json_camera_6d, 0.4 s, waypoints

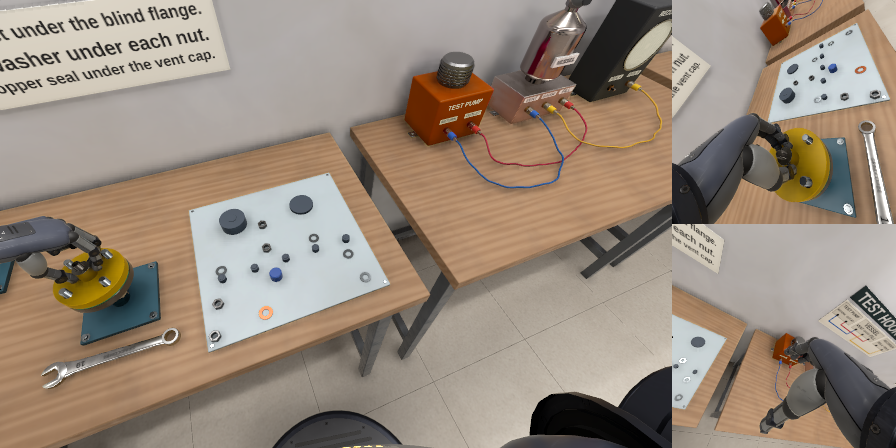R 215 -257 317, 0 61 79, -17 -78 60, 96, tips 15 -12 123, 21 106 124, 4 106 125, -13 107 122, -28 104 102. L -439 78 541, 2 59 80, -63 63 -45, 20, tips 15 -27 124, 24 -63 125, 6 -62 125, -10 -43 56, -22 -42 51. Camera 603, 0 -61 -79
{"right": {"position": [0.215, -0.257, 0.317], "rotation": [-0.985, 0.135, -0.104, -0.170, -0.780, 0.602], "gripper": 0.096, "thumb": [0.015, -0.012, 0.123], "index": [0.021, 0.106, 0.124], "middle": [0.004, 0.106, 0.125], "ring": [-0.013, 0.107, 0.122], "little": [-0.028, 0.104, 0.102]}, "left": {"position": [-0.439, 0.078, 0.541], "rotation": [0.778, 0.498, -0.383, -0.628, 0.632, -0.455], "gripper": 0.020, "thumb": [0.015, -0.027, 0.124], "index": [0.024, -0.063, 0.125], "middle": [0.006, -0.062, 0.125], "ring": [-0.010, -0.043, 0.056], "little": [-0.022, -0.042, 0.051]}}

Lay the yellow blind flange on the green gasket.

{"right": {"position": [0.216, -0.257, 0.316], "rotation": [-0.986, 0.133, -0.104, -0.169, -0.781, 0.601], "gripper": 0.096, "thumb": [0.015, -0.012, 0.123], "index": [0.021, 0.106, 0.124], "middle": [0.004, 0.106, 0.125], "ring": [-0.013, 0.107, 0.122], "little": [-0.028, 0.104, 0.102]}, "left": {"position": [-0.439, 0.078, 0.539], "rotation": [0.778, 0.498, -0.382, -0.628, 0.632, -0.454], "gripper": 0.029, "thumb": [0.015, -0.022, 0.125], "index": [0.024, -0.068, 0.126], "middle": [0.006, -0.067, 0.126], "ring": [-0.010, -0.042, 0.056], "little": [-0.022, -0.042, 0.051]}}
